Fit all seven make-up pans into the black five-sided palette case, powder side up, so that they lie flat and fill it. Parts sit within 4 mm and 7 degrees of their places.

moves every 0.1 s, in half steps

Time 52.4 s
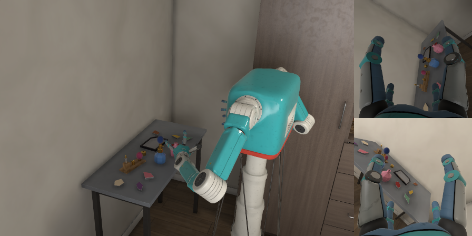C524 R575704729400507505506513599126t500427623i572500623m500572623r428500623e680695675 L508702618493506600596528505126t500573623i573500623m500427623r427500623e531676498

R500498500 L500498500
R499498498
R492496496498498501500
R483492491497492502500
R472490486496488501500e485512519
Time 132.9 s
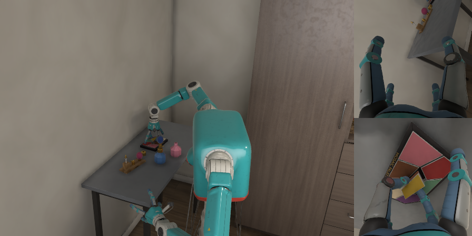C524 R467763749501600500423501564024t500482623i585500617m500519623r415500617e531678754 L468755570451506587584527546126t500573623i573500623m500427623r427500623e535725469

R496504498
hold
hold
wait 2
R500500497499500498500
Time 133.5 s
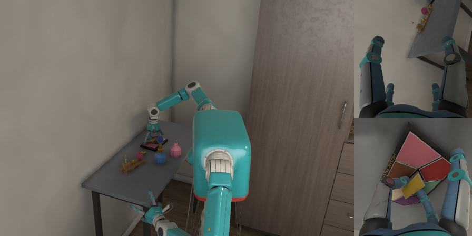C524 R467764749500600501423500564024t500482623i585500617m500519623r415500617e531679754 L468755570451506587584527546126t500573623i573500623m500427623r427500623e535725469

R500504497
R500506500
R501504502
hold
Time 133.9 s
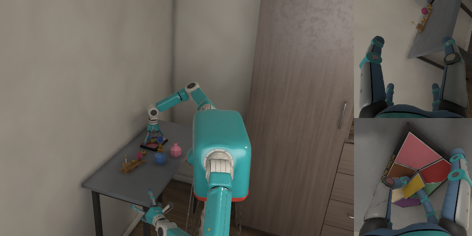C524 R466765749501600500423501564024t500482623i585500617m500519623r415500617e530680754 L468755570451506587584527546126t500573623i573500623m500427623r427500623e535725469

hold
Rt500503499m500495498
Rt500501499m500498499
Rt500499500m500501500
Rt500498500m500502500
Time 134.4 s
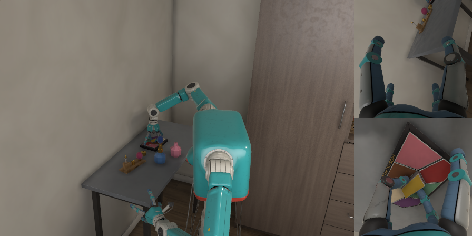C524 R467765749501600500423501564026t500481623i585500617m500520623r415500617e530680754 L468755570451506587584527546126t500573623i573500623m500427623r427500623e535725469

Rt500497500m500504500
Rt500496500m500504500
Ri504500497m500503500r496500497
Ri508500495m500501500r492500495
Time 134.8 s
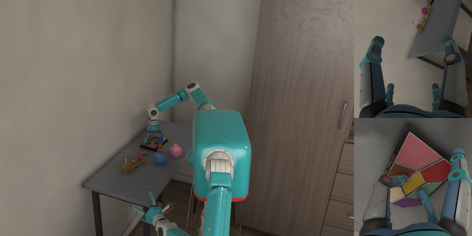C524 R467765749501600500423501564033t500477623i586500616m500524623r414500616e530680754 L468755570451506587584527546126t500573623i573500623m500427623r427500623e535725469

Rt500499500i509500493r491500493
Ri507500494r493500494
Ri505500496r495500496
hold
hold
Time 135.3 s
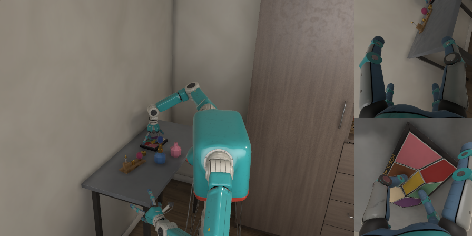C524 R467765749501600500423501564034t500477623i596500609m500524623r404500609e530680754 L468755570451506587584527546126t500573623i573500623m500427623r427500623e535725469

R502486499
R503472500
R512460506504500502500
R527452512508500504500t500496500m500504500
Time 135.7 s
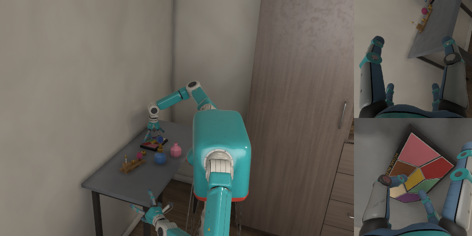C524 R468761749501600501423500564034t500477623i596500609m500524623r404500609e532677754 L468755570451506587584527546126t500573623i573500623m500427623r427500623e535725469

R553448523513500507500t500488500m500512500
R576450533517500509500t500487500m500513500
R586452537519500511500m500510500
R586454537520500513500
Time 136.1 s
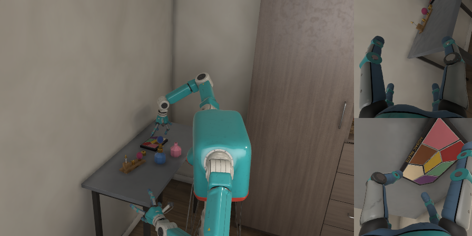C524 R482750756494599513424487563057t500464623i596500609m500535623r404500609e547661752 L468755570451506587584527546126t500573623i573500623m500427623r427500623e535725469

R585456535521500511500
R582458535520500510500
R573468532517500509500
R561480527513500507500
